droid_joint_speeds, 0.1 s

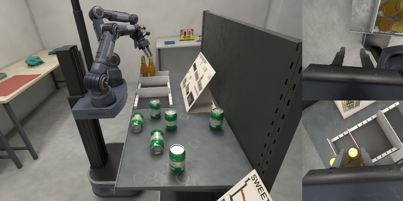R joints -75 65 -9 52 -28 85 97, 355 271 245, 45 -21 -87, -42 -91 0, 40. L joints 32 -13 -10 102 -17 78 -40, 228 473 275, 0 0 -100, 1 -100 0, 40. Torso joints 575. Base. Camera 442 -1154 652, -6 86 -50, 100 3 -7

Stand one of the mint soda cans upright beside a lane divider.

[0.01, -0.44, -0.03, 0.60, 0.02, -0.38, 0.21, 0.63, 0.00, -0.01, 0.01, 0.00, 0.00, 0.00, 0.01, 0.63, 0.000, 0.000, 0.000, 0.00]
